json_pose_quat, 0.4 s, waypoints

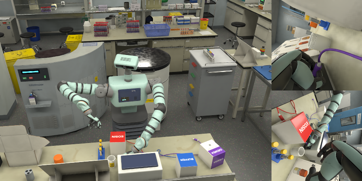R 418 -301 251, 45 -16 -88, 34 94 0, 19, tips 14 17 90, 14 62 92, 5 36 62. L 589 -101 37, 42 -20 -89, 3 98 -21, 2, tips 17 -30 89, 15 -51 92, 5 -39 53. Base. Camera 1918 -199 1427, -86 12 -50, 14 99 -1
{"right": {"position": [0.418, -0.301, 0.251], "rotation": [0.241, 0.166, 0.955, -0.040], "gripper": 0.019, "thumb": [0.014, 0.017, 0.090], "index": [0.014, 0.062, 0.092], "middle": [0.005, 0.036, 0.062]}, "left": {"position": [0.589, -0.101, 0.037], "rotation": [0.214, -0.007, 0.971, -0.107], "gripper": 0.002, "thumb": [0.017, -0.030, 0.089], "index": [0.015, -0.051, 0.092], "middle": [0.005, -0.039, 0.053]}, "base": [0.000, 0.000, 0.000]}

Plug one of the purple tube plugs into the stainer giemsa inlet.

{"right": {"position": [0.447, -0.273, 0.243], "rotation": [0.174, 0.231, 0.957, -0.009]}, "left": {"position": [0.591, -0.101, 0.037], "rotation": [0.217, -0.007, 0.970, -0.108], "gripper": 0.000, "thumb": [0.017, -0.029, 0.089], "index": [0.015, -0.050, 0.093], "middle": [0.005, -0.038, 0.053]}}
